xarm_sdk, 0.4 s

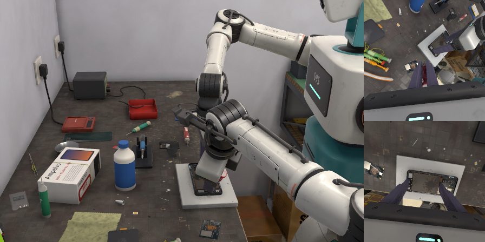R 399 -28 41, 0 1 -100, 14 -99 -1, 94. L 395 144 127, 7 -54 -84, -39 -79 47, 11. Base. Camera 432 973 646, 3 -91 -41, -100 -4 1
right.set_servo_cartesian([398.9, -28.0, 41.2, -179.3, -0.1, 8.0])
right.set_gripper_position(621)
left.set_servo_cartesian([395.1, 144.5, 127.0, 150.7, -15.2, -17.8])
left.set_gripper_position(74)
base.move(0.0, 0.0, 0.0)

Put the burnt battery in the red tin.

right.set_servo_cartesian([399.2, -32.3, 40.2, -179.3, 0.0, 7.9])
left.set_servo_cartesian([395.1, 144.3, 127.1, 150.7, -15.2, -17.8])
left.set_gripper_position(0)
